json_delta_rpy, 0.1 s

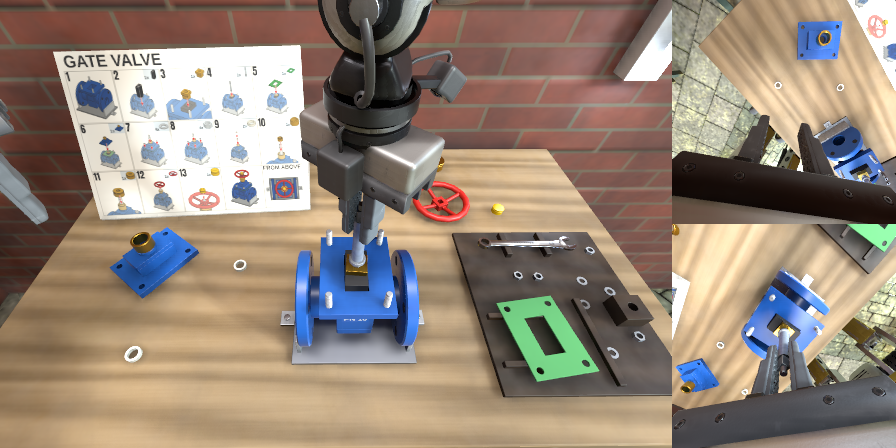R 342 -25 218, 0 0 -100, -65 -76 0, 13. L 299 284 274, 1 0 -100, 64 -77 0, 37. Base. Head 0 49. Camera 118 0 475, 66 0 -75, 0 -100 0

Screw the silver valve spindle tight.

{"right": {"rotation": {"roll": 0.0, "pitch": 0.0, "yaw": 1.3}, "grip": 0.07}}
